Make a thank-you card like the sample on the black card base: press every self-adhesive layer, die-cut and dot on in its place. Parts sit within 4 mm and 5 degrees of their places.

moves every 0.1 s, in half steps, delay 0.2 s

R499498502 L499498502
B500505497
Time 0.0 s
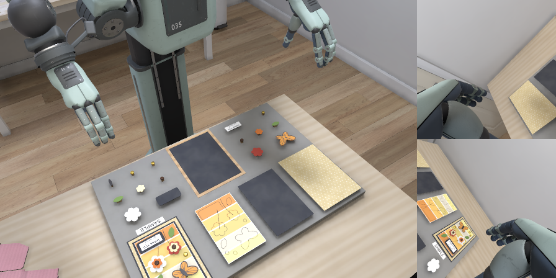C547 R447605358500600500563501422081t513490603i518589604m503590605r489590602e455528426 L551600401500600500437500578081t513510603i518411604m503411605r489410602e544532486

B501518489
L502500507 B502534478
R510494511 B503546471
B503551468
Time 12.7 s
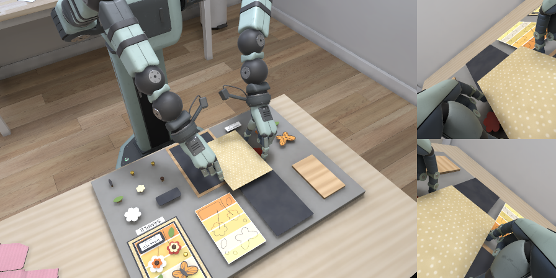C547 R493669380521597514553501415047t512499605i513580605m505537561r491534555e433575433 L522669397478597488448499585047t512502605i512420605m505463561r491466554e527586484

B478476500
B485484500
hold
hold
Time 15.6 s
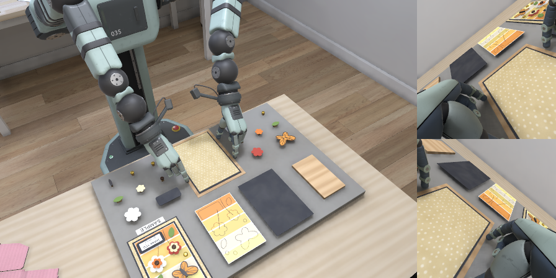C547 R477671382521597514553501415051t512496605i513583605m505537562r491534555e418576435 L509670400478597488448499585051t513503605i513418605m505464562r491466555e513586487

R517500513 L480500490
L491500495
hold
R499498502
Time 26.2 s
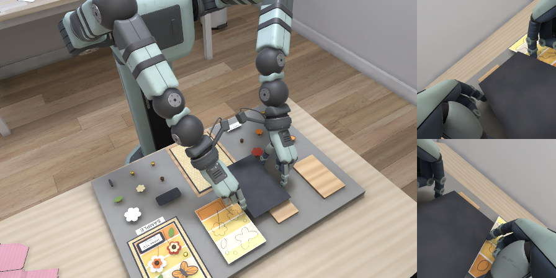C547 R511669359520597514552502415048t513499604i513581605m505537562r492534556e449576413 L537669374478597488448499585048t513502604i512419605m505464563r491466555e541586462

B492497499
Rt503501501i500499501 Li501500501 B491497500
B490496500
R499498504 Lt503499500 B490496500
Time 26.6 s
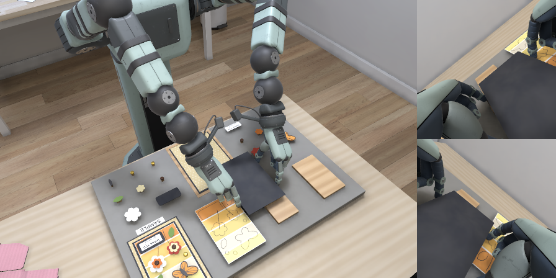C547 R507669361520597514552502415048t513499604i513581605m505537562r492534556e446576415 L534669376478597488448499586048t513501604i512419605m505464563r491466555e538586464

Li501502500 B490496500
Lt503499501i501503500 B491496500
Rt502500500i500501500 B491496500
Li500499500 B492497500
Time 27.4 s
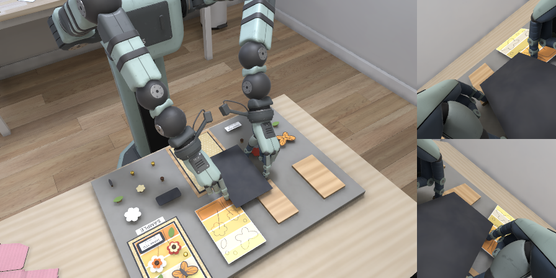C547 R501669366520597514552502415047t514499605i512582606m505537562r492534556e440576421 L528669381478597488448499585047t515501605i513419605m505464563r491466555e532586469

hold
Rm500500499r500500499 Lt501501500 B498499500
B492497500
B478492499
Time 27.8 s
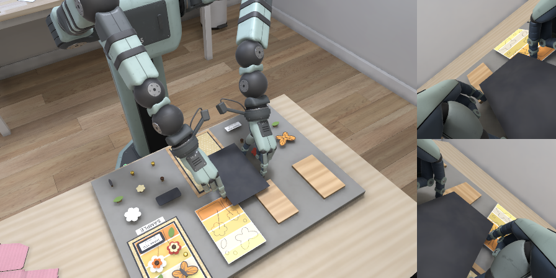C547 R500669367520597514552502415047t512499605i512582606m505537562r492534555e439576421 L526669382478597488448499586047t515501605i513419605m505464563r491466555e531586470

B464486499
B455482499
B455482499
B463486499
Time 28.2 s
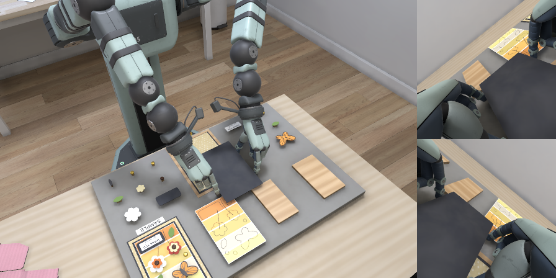C547 R491669374520597514552502415047t512499605i512582606m505537561r492534554e428575430 L518669389477597488448498586048t515502605i513419605m505464563r491466555e520585478

Li500501500 B477491500
hold
hold
Li501500500
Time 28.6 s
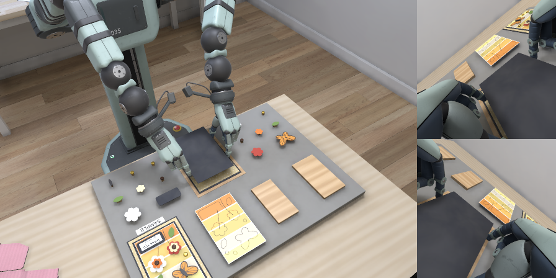C547 R478668384521597514552501415047t512499605i512582606m505537561r492534554e418576437 L504668398478597488448499586048t515502605i512419605m505464563r491466555e510586485

hold
hold
hold
Li500499500
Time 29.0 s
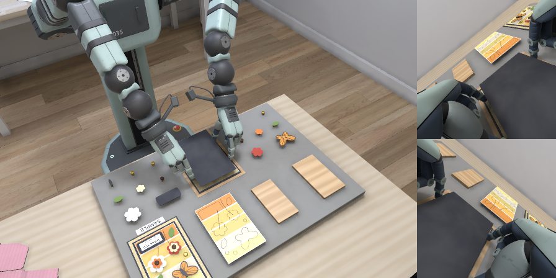C547 R480669382520597514552502415047t512499605i512582606m505537561r492534554e419575437 L506669397478597488448499586048t515502605i513420605m505464563r491466555e511586485

hold
hold
hold
R499500504 L499500504
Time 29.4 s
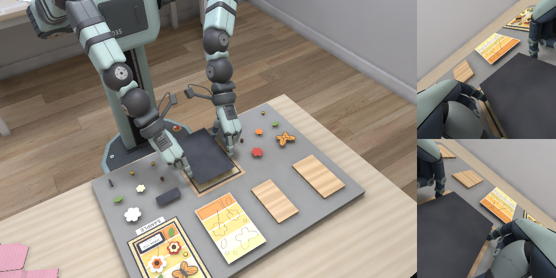C547 R479669383520597514552502415047t512499605i512582606m505537561r492534554e419576437 L506669397478597488448499586048t515502605i513419605m505464563r491466555e511586485

R501502504 L500502506t502500499
R503508505 L502508507
R503510505 L503510505
R501510504 L501510502t502500500
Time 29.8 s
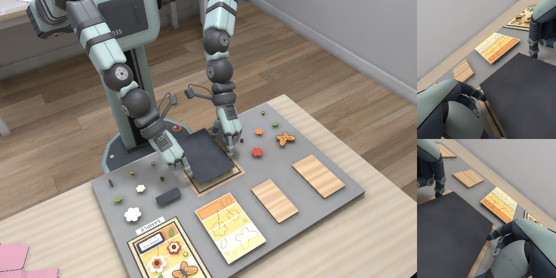C547 R479669383520597514552502415047t512499605i512582606m505537561r492534554e419576437 L506669398478597488448499586048t515502604i513419605m505464563r491466555e511586485

R499506502 L499506502i501500501
R498504501 L498504501
R498502501 L498502501
R492502500 L503500505i500499500
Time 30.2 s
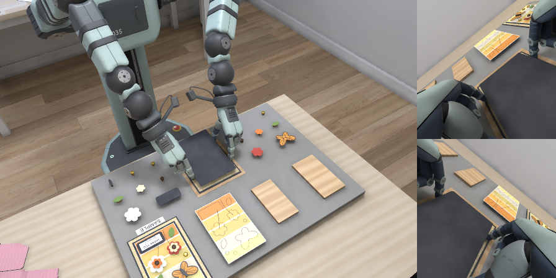C547 R480672383520597514552502415047t512499605i512582606m505537561r492534554e420577436 L507671398478597488448499586048t516502604i513418606m505464563r491466555e512587485

R488500497 L508500508t500501501
R487498494t500499500 L510498509t498501501
R491494495t500498500m500500501r500500501 L507494506t496502500
R496490501501500496500t500497500i500501500 L501488504497500503500
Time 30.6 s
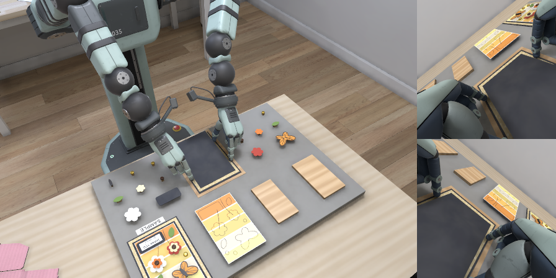C547 R479672383520597514552502415048t513499605i512582606m505537561r492534554e419577436 L508672399478597488448499586050t517502604i513417606m505464563r491466555e513587486

R503486505503500495500 L492486500497498505500
R515488512m500500501r500500501 L481490493497498505500
R524494517501498498500 L472498488t499500500
R517500513 L480500490
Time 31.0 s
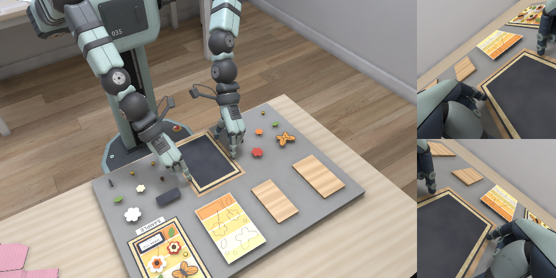C547 R479670383523596516552502415051t512496605i512583606m505537562r492534555e418576436 L507670399476596486448499585051t513504604i513417606m505464563r491466555e513586486

R507500506
L498498501
hold
hold
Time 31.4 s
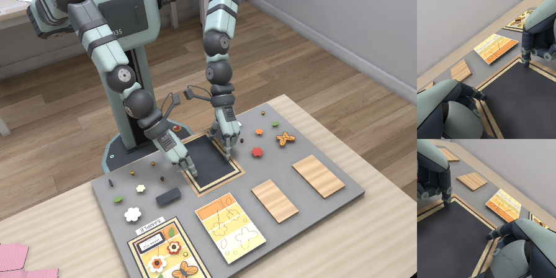C547 R482670385523596516553502415051t512496605i512583606m505537562r492534556e419577436 L504670397475596486448499585051t513504604i513417606m505464563r491466555e512587485

R497506503 L498504501
R497512503 L496512501
R499512504 L496512501
R499508502 L498508501500498500500
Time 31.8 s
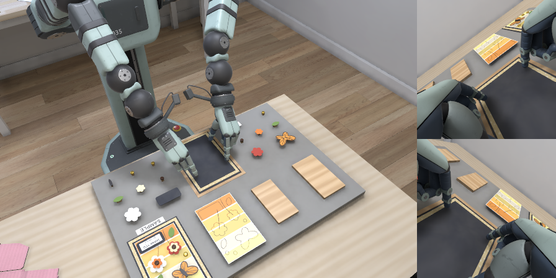C547 R482671385523596516553502415051t512496605i512583606m505537562r492534556e420577436 L504671397475596486448499585051t513504604i513417606m505464563r491466555e512588485

L499504502
Li499500499
Rm500500499r500500499
hold
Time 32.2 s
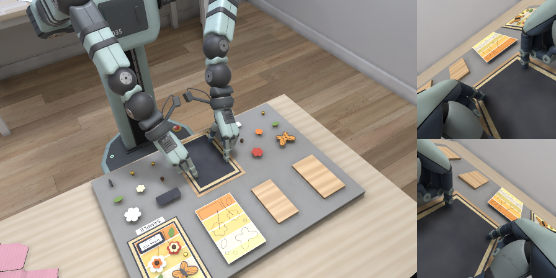C547 R482672385523596516553501415051t513496605i512583606m505537562r492534556e420578436 L504672397475596485447499585051t513504604i513417606m505464563r491466555e512588484

L499502504t500501500i499498499
R499492502 L499494504
R498482501m500500501r500500501 L499484504502500499500t500498500i500502500
R492476498498500501500 L505476505501500496500
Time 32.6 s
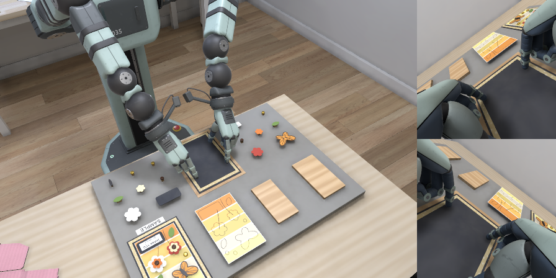C547 R482672385523596516553502415052t513496605i512583606m505537562r492534555e420578436 L504672397475596486447499585052t513504604i512416605m505464563r491466555e512588484

R485476494497500503500m499500500r499500500 L511474507501502496500
R485478494m500500501r500500501 L514478508501502496500
R489484495499500502500i500499500m500500501r500500501 L511484507503500497500
Ri501500500m500500499r500500499 L505492505
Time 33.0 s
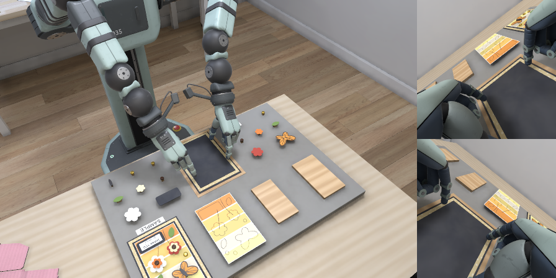C547 R480668384521597515553501415051t513496605i512583606m505537562r491534555e418575437 L506668398477596487448499585049t513502604i512419605m505464563r491466555e511585486

R496496499t500501500
Rm500500498 L499500502
hold
Ri499499500m500500501r500500501
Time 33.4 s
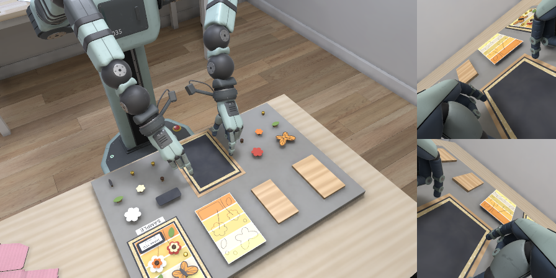C547 R479667383521597515553502415051t513496605i513583606m505537562r491534555e418574437 L507666399478597488447499585049t513502604i512419605m505464563r491466555e511584486

B505499500
Rm500500501r501500500 B514497500
Rm500500499r500500499 B524494500
Rm500500501r500500501 B532492500
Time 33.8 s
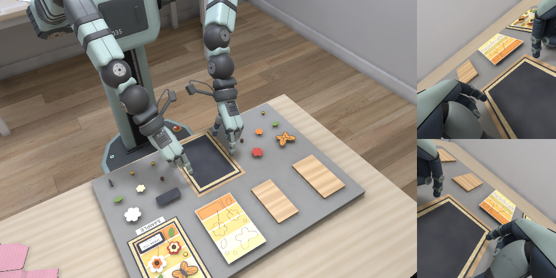C547 R480666382521597514553501415050t513497605i512582606m505537562r492534555e419574435 L507666397478597488447499585049t513502604i512419605m505464563r491466555e512584484

Rm501500500r500500501 B540490499
Rr500500499 B546489499
Rm500500499r500500499 B549488500
Rr500500499 B550488500
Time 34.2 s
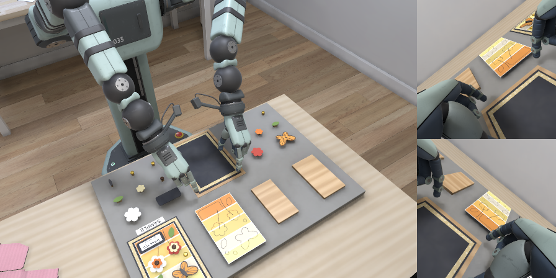C547 R485667365521597515553502415050t513497605i512582606m506537562r492534555e423575419 L512667380478597488448498585049t513502604i512419605m505464563r491466555e517584468

B549488500
Rm500500499 B547489499
B542490499
B535492500
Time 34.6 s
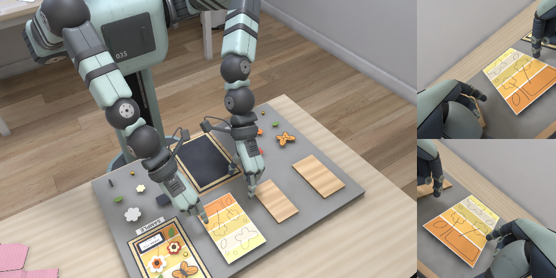C547 R491667345521597515553502415050t513497605i512582606m505536561r492534554e430574399 L519667360478597488448498585049t513502604i512419605m505464563r491466555e523584448

B527494500
B518496500
B509498500
hold
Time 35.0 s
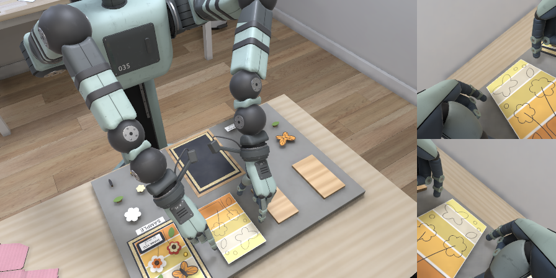C547 R495667332521597515552502415050t513497605i512582606m505537561r492534554e433574387 L522667348478597488448498585049t513502604i512419605m505464563r491466555e527584436

hold
hold
hold
hold
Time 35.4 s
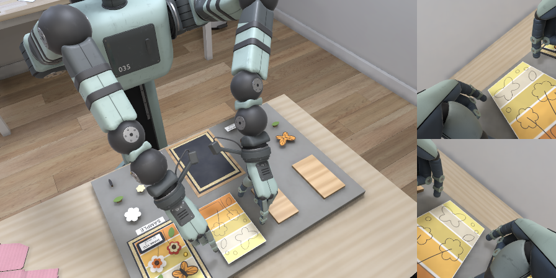C547 R495666333521597515553501415050t513497605i512582606m505537561r492534554e433574386 L522666348478597488448499585049t513502604i512419605m505464563r491466555e527584435

hold
hold
hold
R499510504 L499510504
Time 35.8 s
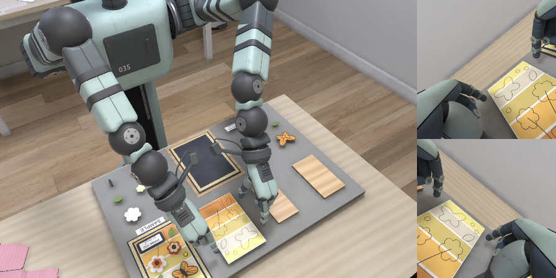C547 R495667332521597515552502415050t513497605i512582606m505537561r492534554e434574386 L522667347478597488448498585049t513502604i512419605m505464563r491466555e527584435

R501522504 L498522506
R501526504 L499528504
R501520502 L499522502
R499514502 L498514501
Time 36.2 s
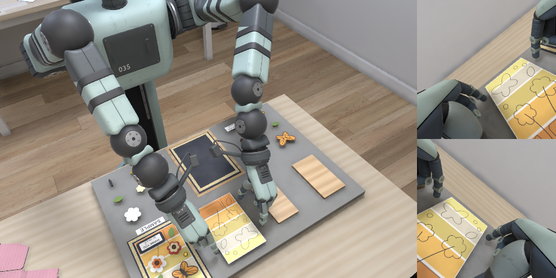C547 R495670333521597515552502415050t513497605i512582606m505537561r492534554e435576385 L522670348478597488448498585049t513502604i512419605m505464563r491466555e528586434

R499506502 L496506501
R501502504 L494502498
R505500505 L492500498
L492500498i500501500
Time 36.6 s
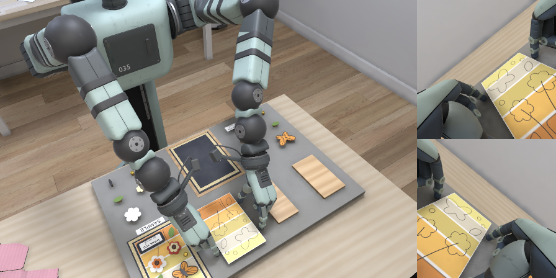C547 R495673333521597515553502415050t513497605i512582606m505537561r492534554e435578385 L522673348478597488448499585049t513502604i512419605m505464563r491466555e527587433

R501498502 L494498498i500501501
R501494502 L498496501
R501492502 L498492501i501501501
hold
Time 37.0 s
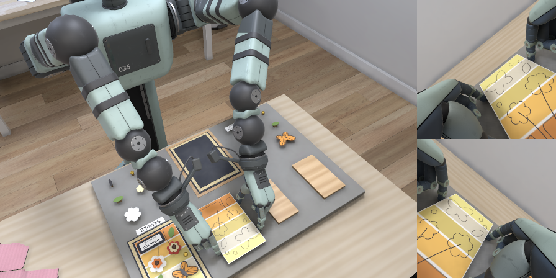C547 R496672333521597515552502415050t512497605i512582606m505537561r492534554e436578385 L521673347478597488448499585049t512502604i512419605m505464563r491466555e527587433

hold
R497498503
Lt501500501
hold
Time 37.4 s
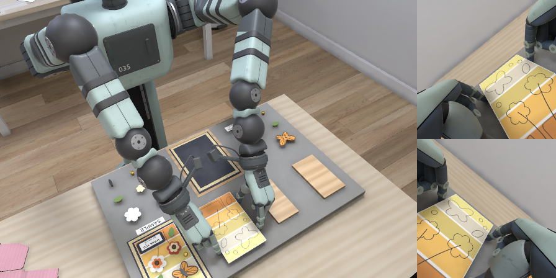C547 R496672333521597515553502415050t512497605i512582606m505537561r492534554e436577385 L521672347478597488448498585049t512502604i513419606m505464563r491466555e527587433

R499498502 Lt502499501
R499496502 L499496502
R499492502 L499492502t501500500m500500499
R499488502 L498488501
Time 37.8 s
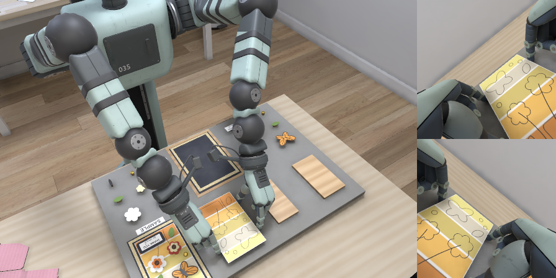C547 R496672333521597515552502415050t512497605i512582606m505537561r492534554e435577386 L521672347478597488448498585048t512502605i513419606m505464563r491466555e527587433

R499486502 L498486501r500500499
R499488502 L498488501m500500499
R499490502 L498490501
R499492502 L498492501
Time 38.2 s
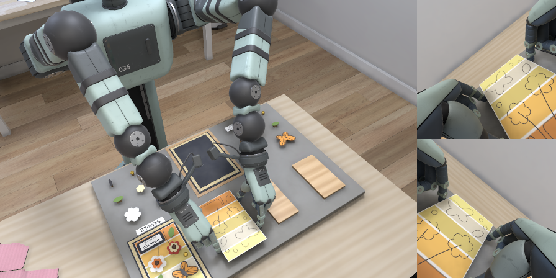C547 R496669333521597515552502415050t512497605i512582606m505537561r492534554e435576386 L521669347478597488448499585049t512503605i513419606m505463562r491466554e527585434

hold
hold
hold
B497501500
B487503500
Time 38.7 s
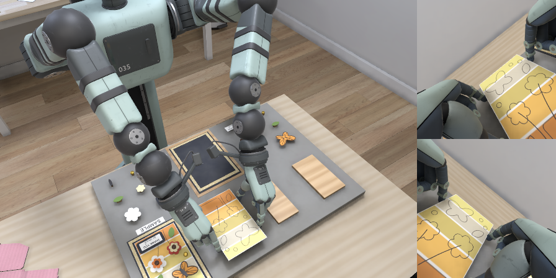C547 R496669333521597515553502415050t511497605i512582606m505537561r492534554e435575386 L521669347478597488448498585049t512503605i513419606m505463561r491466554e526585434

R497496503 B473506500
B460509499
B449512499
B442514499
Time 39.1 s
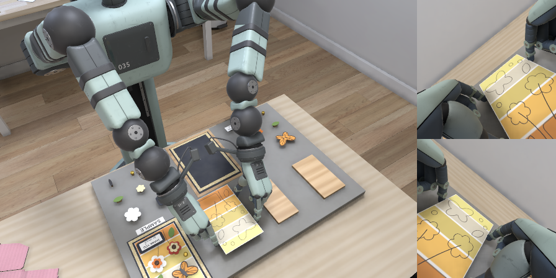C547 R493669342521597515552502415050t511497605i512582606m505537561r492534554e431575396 L518669356478597488448498585049t512503605i513419606m505463561r491466554e523584444

R501500502 B439514500
B440514500
B444513500
B452511499
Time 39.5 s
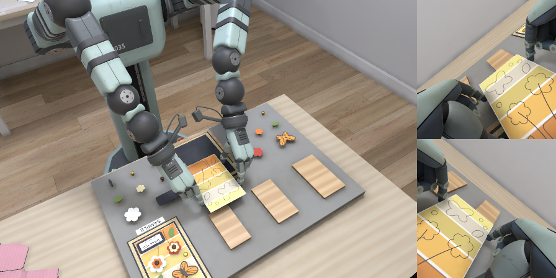C547 R485668368521597515552501415050t511497605i512582606m505537561r492534554e424575421 L510668381478597488448499585049t512503605i513419606m505463561r491466554e516585468

B462508499
B475506500
B489503500
hold
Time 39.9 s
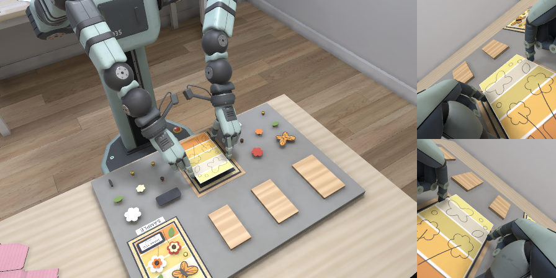C547 R480668385521597514552501415050t511497605i512582606m505537561r492534554e419576437 L504668398478597488448499585049t512503605i513419606m505463561r491466554e510585484

hold
hold
hold
hold
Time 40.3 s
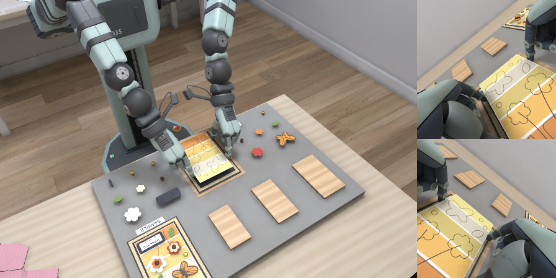C547 R480669383521597515552502415050t511497605i512582606m505537561r492534554e418576437 L505669397478597489448498585049t512503605i513419606m505463561r491466554e510585484

L499496504
hold
hold
hold
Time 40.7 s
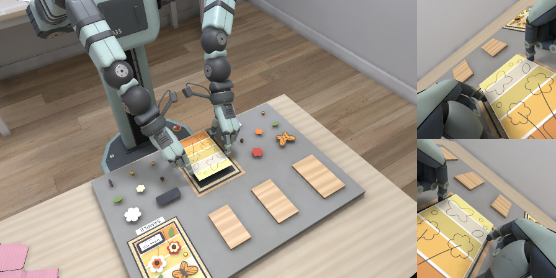C547 R480668384521597515552502415050t511497605i512582606m505537561r492534554e418575437 L505668398478597488448499585049t512503605i513419606m505463561r491466554e510585485

hold
R500500500 L499498502
R502504499 L501502502
R502510499 L502508501500498500500
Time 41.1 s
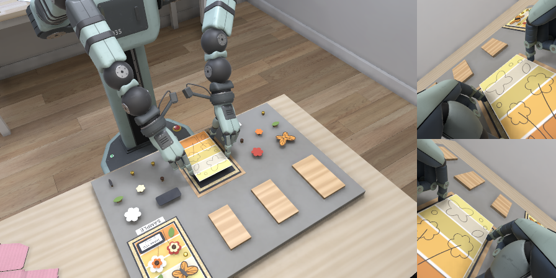C547 R480669384521597515552502415050t511497605i512582606m505537561r492534554e418576437 L505668398478597488448499585049t512503605i513419606m505463561r491466554e510585485

R504510499500498500500 L502510501
R502508501 L500508500
R499506502 L499506502
R498506501 L497506503
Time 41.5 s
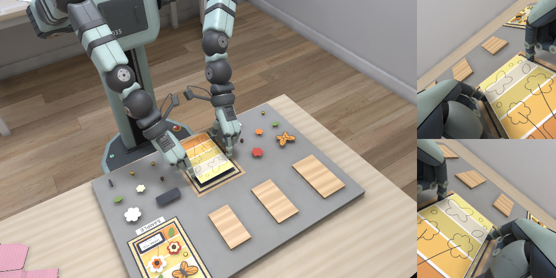C547 R481671384521597515553502415050t511497605i512582606m505537561r492534554e419577436 L505670398478597488447498585049t512503605i513419606m505463561r491466554e510586484

L499504504
R494500498 L505500505
R489498495 L511498507
R487498494t501499500i501501500m500500502r500500501 L509496506i500499500
